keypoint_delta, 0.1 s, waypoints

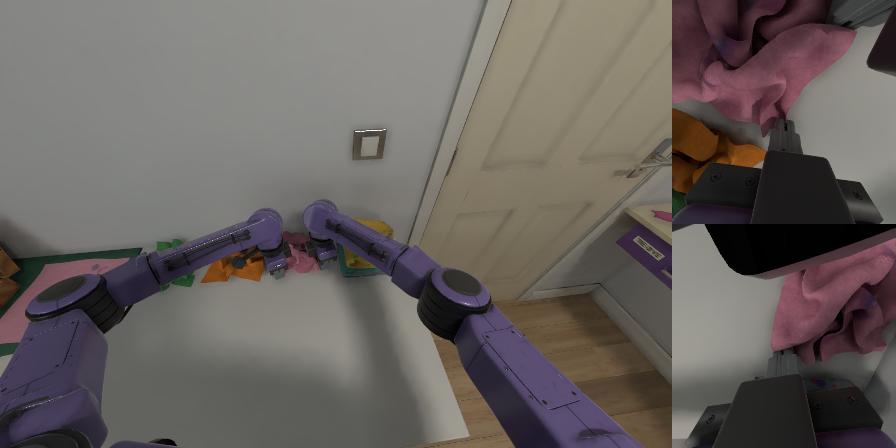R -37 632 442, -1 100 2, -37 -3 93, 2. L -169 634 411, -1 100 3, 43 3 -90, 2. Base. Head 6 46. Camera 1454, 0 72 70, 100 0 0

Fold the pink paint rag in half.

R503466481496500505499500496 L494471480497500500503501493 B500500500 E505503
